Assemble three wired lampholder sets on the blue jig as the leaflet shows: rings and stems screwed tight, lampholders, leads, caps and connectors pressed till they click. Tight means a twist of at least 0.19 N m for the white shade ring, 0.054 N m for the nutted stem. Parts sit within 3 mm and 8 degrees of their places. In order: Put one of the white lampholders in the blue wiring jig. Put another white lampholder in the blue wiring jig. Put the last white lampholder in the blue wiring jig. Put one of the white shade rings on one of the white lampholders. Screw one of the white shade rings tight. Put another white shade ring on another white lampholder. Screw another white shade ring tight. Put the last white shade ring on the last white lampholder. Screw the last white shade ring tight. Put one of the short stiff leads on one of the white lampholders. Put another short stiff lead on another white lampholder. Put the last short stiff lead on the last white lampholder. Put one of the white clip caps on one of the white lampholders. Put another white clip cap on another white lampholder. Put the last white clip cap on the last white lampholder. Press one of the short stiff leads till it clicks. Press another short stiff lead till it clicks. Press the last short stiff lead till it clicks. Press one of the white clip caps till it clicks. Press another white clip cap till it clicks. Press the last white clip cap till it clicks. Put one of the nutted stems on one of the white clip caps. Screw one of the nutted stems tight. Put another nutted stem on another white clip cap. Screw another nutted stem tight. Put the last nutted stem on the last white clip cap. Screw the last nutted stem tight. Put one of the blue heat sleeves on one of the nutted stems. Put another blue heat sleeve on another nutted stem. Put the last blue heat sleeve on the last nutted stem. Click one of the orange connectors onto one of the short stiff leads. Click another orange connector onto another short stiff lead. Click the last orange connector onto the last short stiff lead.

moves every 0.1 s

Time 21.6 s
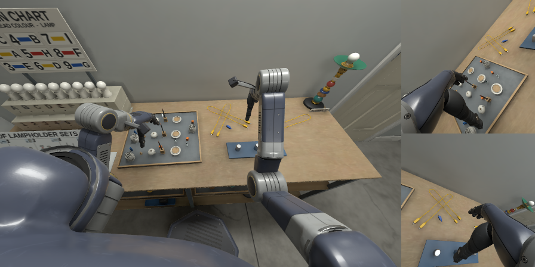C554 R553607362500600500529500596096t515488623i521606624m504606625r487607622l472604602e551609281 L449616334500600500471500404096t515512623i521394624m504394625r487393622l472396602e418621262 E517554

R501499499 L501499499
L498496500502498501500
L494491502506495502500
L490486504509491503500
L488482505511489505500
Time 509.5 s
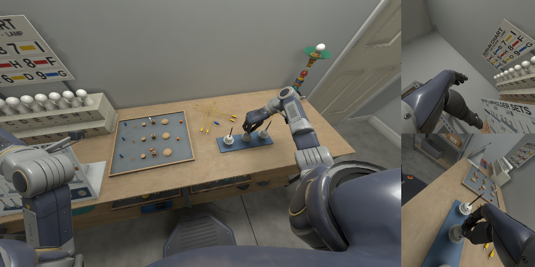C554 R566649366497600498401497489000t516540624i524551625m507556625r490543556l478542551e591602298 L371578297424562518554577465096t515512623i521394624m504394625r487393622l472396602e415623225 E489554

hold
hold
R500501498500525500500e505517475
R500501498500550500500
R500501497500559500500
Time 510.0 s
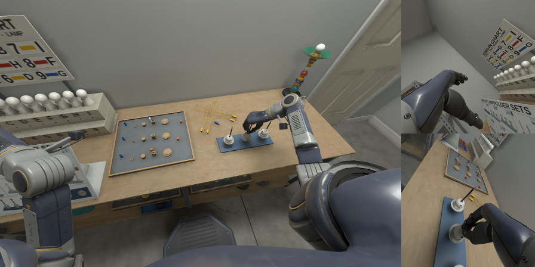C554 R566649366497600500406497535000t515540624i524551625m507556625r490543556l478542551e592609288 L371578297424562518554576465096t515512623i521394624m504394625r487393622l472396602e415623225 E489554

R499501497500560500500
R499501498500561500500
R499501498500560500500
R499500498501557500500
R499500499501555500500
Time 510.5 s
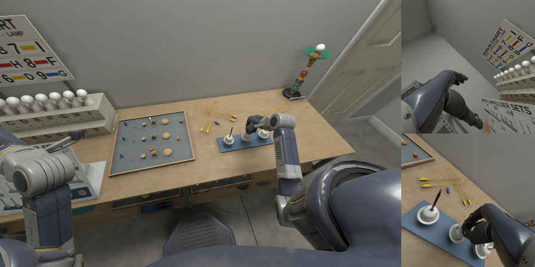C553 R566649365499600503487497599000t515541624i523550625m507557626r490543556l478542551e575626267 L371578297424562518554576465096t515512623i521394624m504394625r487393622l472396602e415623226 E489554

R499500500500553500500
R499500499500552500500
R500501499500553500500t503511496i499497499m499491496
R500501500500555500500
R500501500500556500500
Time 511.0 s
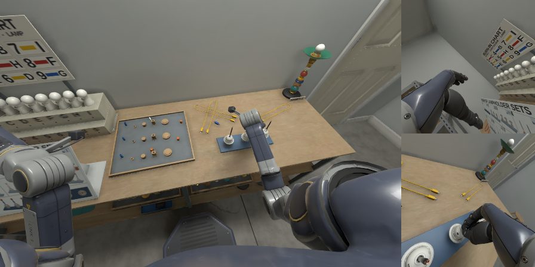C553 R565650366501600503576497565000t515541624i524551625m507556625r490543556l478542551e568627274 L371578297424562518554576465096t515512623i521394624m504394625r487393622l472396602e415623226 E489554

R501501501500558499500t501511496i499495498m499493497
R501500500500553499500
R500499499500531500500
R501499499500510500500
hold
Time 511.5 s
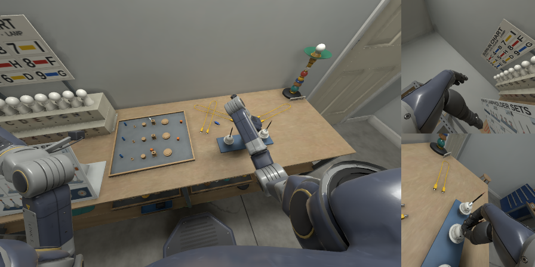C554 R565649366503600502599496511000t515541624i524550625m506555625r490543556l478542551e563621290 L371578297424562518554576465096t515512623i521394624m504394625r487393622l472396602e415623225 E489554

hold
R502499499499498502500t501507498i499497499m500496498
R502498499498492503500t500502500i500499500m500499500
R502499499498473502500t500499500i500501500m500501500
R502499499499453501500t500498500i500503500m500503500e514515463
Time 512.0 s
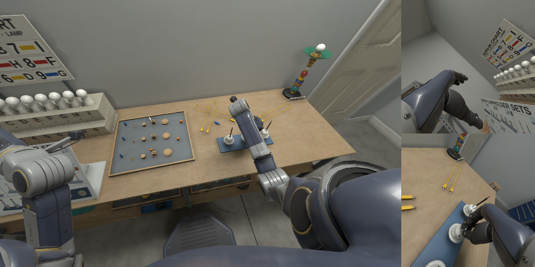C554 R566649366500600499592500539000t515539625i524551625m506556625r490543556l478542551e565622287 L371578297424562518554576465096t515512623i521394624m504394625r487393622l472396602e416623225 E489554

R501499498500444501500t500497499i500505500m500504500
R501499498501443500500t500496499i500507500m500506500r500500501l500500501
R501499499501444500500t500495500i500509500m500504500r500499502l500499503
R501499499501446500500i500508500m500501500r500498506l501497504e508503479
R501499499501447500500i499503500r500499504l501498505
